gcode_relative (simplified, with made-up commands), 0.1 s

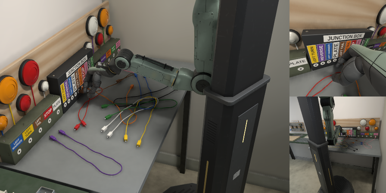R 479 272 83, 12 48 -87, 98 -19 4, 10, tips 20 35 148, 21 77 150, 8 52 89, -13 49 80. Base. Camera -670 940 880, 63 -56 -54, -67 -74 -1

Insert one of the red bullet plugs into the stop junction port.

G91 G1 X-3.9 Y3.5 Z-0.8 A-0.2 B-0.2 C4.3 S10.9
